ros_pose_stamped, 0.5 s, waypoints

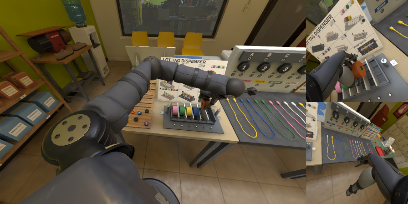R 533 -257 364, 0 0 -100, 100 0 0, 96, tips 15 -12 123, 21 106 124, 4 106 125, -13 107 122, -28 104 102. L 602 132 117, -1 1 -100, -72 -69 0, 32, tips 4 -17 123, 19 -82 126, 7 -45 63, -10 -43 56, -22 -42 51. Base. Head 46 45. Camera 107 57 541, 49 50 -71, 72 -70 0
right_pose: {position: {x: 0.5325, y: -0.2573, z: 0.3640}, orientation: {x: -0.708, y: -0.707, z: 0.000, w: 0.001}}
right_gripper: {position: 0.0960}
right_thumb: {thumb_x: 0.0150, thumb_y: -0.0120, thumb_z: 0.1231}
right_index: {index_x: 0.0211, index_y: 0.1056, index_z: 0.1242}
right_middle: {middle_x: 0.0039, middle_y: 0.1063, middle_z: 0.1253}
right_ring: {ring_x: -0.0125, ring_y: 0.1067, ring_z: 0.1216}
right_little: {little_x: -0.0281, little_y: 0.1044, little_z: 0.1022}
left_pose: {position: {x: 0.6019, y: 0.1324, z: 0.1174}, orientation: {x: -0.920, y: 0.391, z: 0.004, w: 0.002}}
left_gripper: {position: 0.0317}
left_thumb: {thumb_x: 0.0039, thumb_y: -0.0171, thumb_z: 0.1232}
left_index: {index_x: 0.0194, index_y: -0.0824, index_z: 0.1256}
left_middle: {middle_x: 0.0066, middle_y: -0.0451, middle_z: 0.0627}
left_ring: {ring_x: -0.0104, ring_y: -0.0427, ring_z: 0.0561}
left_little: {little_x: -0.0220, little_y: -0.0421, little_z: 0.0509}
base: {forward: 0.0000, left: 0.0000, turn_left: 0.000}
head: {pan: 0.802, tilt: 0.794}

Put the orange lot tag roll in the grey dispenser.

right_pose: {position: {x: 0.5319, y: -0.2561, z: 0.3648}, orientation: {x: -0.707, y: -0.707, z: 0.000, w: 0.001}}
left_pose: {position: {x: 0.6044, y: 0.1291, z: 0.0934}, orientation: {x: -0.920, y: 0.392, z: 0.000, w: 0.001}}
left_gripper: {position: 0.0169}
left_thumb: {thumb_x: 0.0084, thumb_y: -0.0362, thumb_z: 0.1198}
left_index: {index_x: 0.0190, index_y: -0.0633, index_z: 0.1227}
left_middle: {middle_x: 0.0066, middle_y: -0.0445, middle_z: 0.0635}
left_ring: {ring_x: -0.0102, ring_y: -0.0426, ring_z: 0.0561}
left_little: {little_x: -0.0214, little_y: -0.0417, little_z: 0.0511}
base: {forward: 0.0001, left: 0.0000, turn_left: 0.000}
head: {pan: 0.799, tilt: 0.794}
